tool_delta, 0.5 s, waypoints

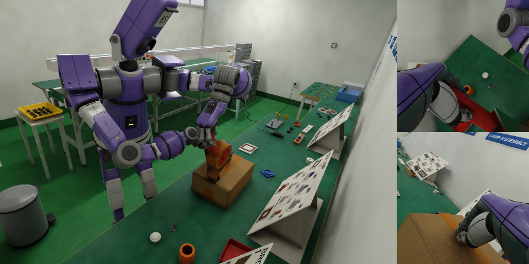R 185 602 904, 50 87 1, 87 -50 3, 0, tips 15 44 123, 21 51 126, 4 51 124, -12 52 122. L 66 378 666, 20 98 4, 66 -17 74, 18, tips 14 -24 124, 21 -57 125, 4 -58 125, -12 -51 120. Base. Camera 1522, 4 46 89, 100 -8 0

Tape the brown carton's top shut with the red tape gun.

R497501510500500500500t503523489i498482492m501493497r500495500 L499492499501500500485t504466488i499515494m501514493r501503499 B500500500
